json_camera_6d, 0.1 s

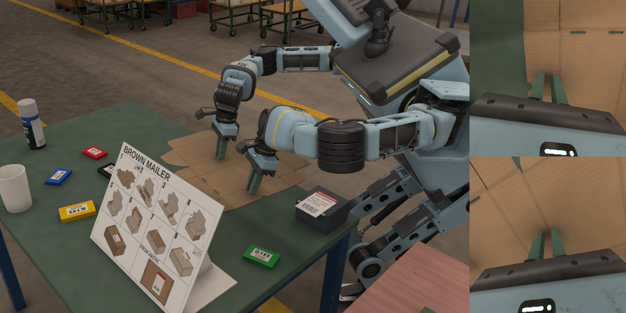R -48 -7 1435, -15 88 44, -34 -47 81, 15. L 48 92 1260, -28 87 39, -33 -47 82, 15. Base. Camera 727, 0 -87 -50
{"right": {"position": [-0.048, -0.007, 1.435], "rotation": [-0.926, 0.027, -0.375, -0.343, -0.470, 0.813], "gripper": 0.015}, "left": {"position": [0.048, 0.092, 1.260], "rotation": [-0.902, -0.102, -0.420, -0.327, -0.474, 0.818], "gripper": 0.015}, "base": [0.000, 0.000, 0.000]}

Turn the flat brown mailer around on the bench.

{"right": {"position": [-0.058, 0.006, 1.429], "rotation": [-0.927, 0.020, -0.375, -0.340, -0.470, 0.815], "gripper": 0.015}, "left": {"position": [0.071, 0.098, 1.268], "rotation": [-0.908, -0.077, -0.411, -0.330, -0.472, 0.818], "gripper": 0.015}, "base": [0.000, 0.000, 0.000]}
